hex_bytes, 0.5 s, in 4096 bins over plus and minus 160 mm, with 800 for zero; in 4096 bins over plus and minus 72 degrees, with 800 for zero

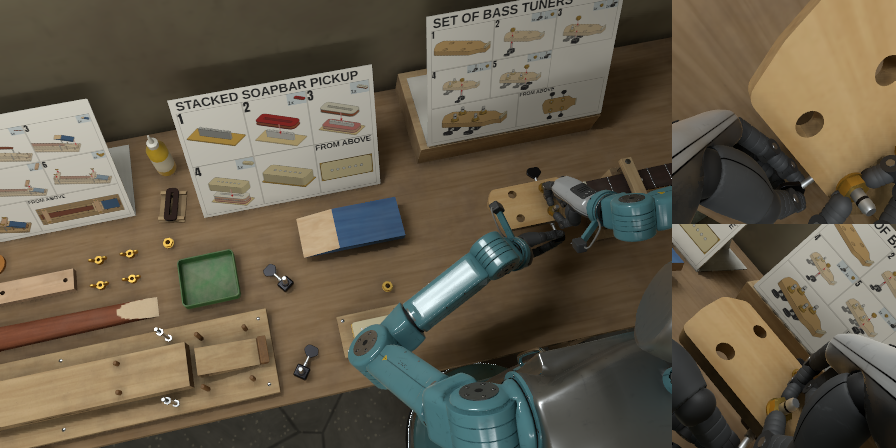R 445 1122 466, -1 100 1, -40 -1 92, 6, tips 21 32 106, 18 62 109, 6 45 63. L 449 1141 417, 92 10 38, 8 -100 5, 0, tips 15 -39 124, 24 -54 126, 6 -54 125. Base. Camera 1273, 0 93 36, 100 0 0

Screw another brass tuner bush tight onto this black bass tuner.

8017EB7F27FB7F6A73EF77F47378537CD8DE87D800800800800800800800800800FFF800800800800800800800800800800800800
